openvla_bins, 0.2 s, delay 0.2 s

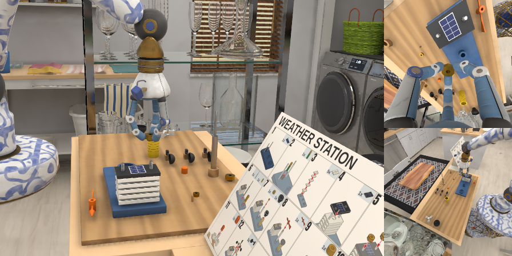R -99 14 1019, -3 96 26, -73 -20 66, 20, tips 0 -18 147, 17 9 147, -15 9 146. Base. Camera 1336, 3 -96 -27

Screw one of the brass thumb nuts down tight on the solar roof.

129 139 118 127 120 126 9 128 128 128 128 128 128 128 128 128 128 128 128
